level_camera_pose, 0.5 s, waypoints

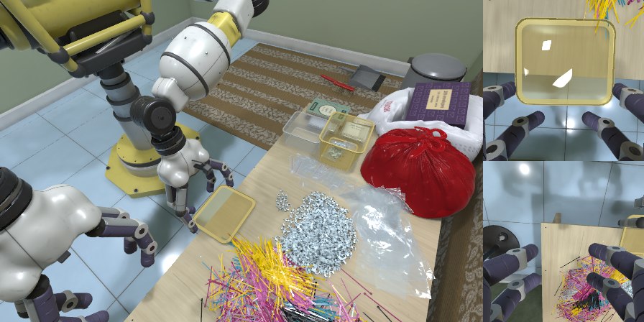R -281 474 116, 15 98 -9, 51 0 86, 88, tips 30 -57 234, 29 57 235, -29 57 235, -29 -57 235. L -168 675 401, 22 97 -15, -56 0 -83, 166, tips 30 98 235, 29 -94 235, -29 -48 236, -29 49 236. Camera 1080, -6 77 64, 100 7 0
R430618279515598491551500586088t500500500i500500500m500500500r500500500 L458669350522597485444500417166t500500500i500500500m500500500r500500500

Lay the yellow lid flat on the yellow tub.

R430618279515598491552500586088t500499500 L459664351522597486444500417152t500485500i500518500m500473500r500527500
